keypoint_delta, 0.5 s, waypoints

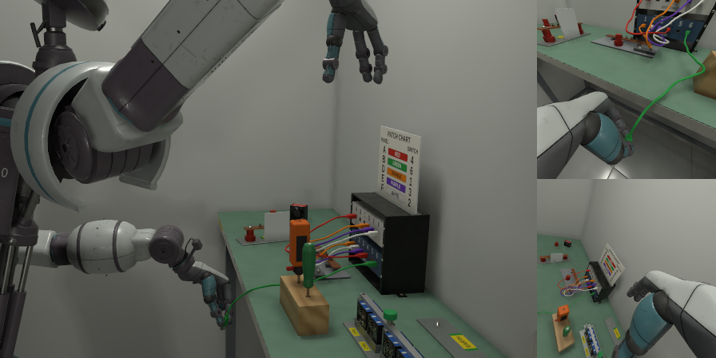R 162 14 1142, 0 100 0, 69 0 73, 119, tips 21 -14 152, 30 130 154, 6 130 155. L -110 667 1437, 31 83 -46, -57 -22 -79, 0, tips 21 -45 153, 24 -73 155, 9 -55 79. Base. Camera 1470, 0 19 98, 100 -2 0

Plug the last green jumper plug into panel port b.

R500500500 L514357560425529539437526527t502486496i503515495m500500500 B500500500
